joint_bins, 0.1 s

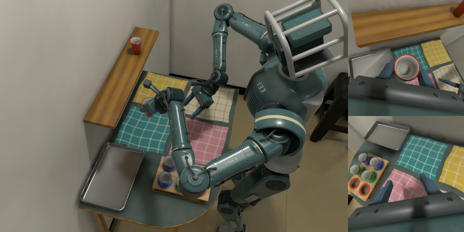R joints 95 33 -123 133 27 -56 89, 386 -41 954, 52 38 -77, 59 -81 1, 73. L joints 84 47 -75 115 65 -69 40, 526 112 1114, 57 -32 -76, -49 -87 0, 55. Torso joints 459. Base. Camera 239 876 2064, 14 -61 -78, -97 -26 2

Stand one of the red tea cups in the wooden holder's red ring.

136 136 126 130 133 131 125 169 121 142 127 137 129 137 119 119 128 128 128 128
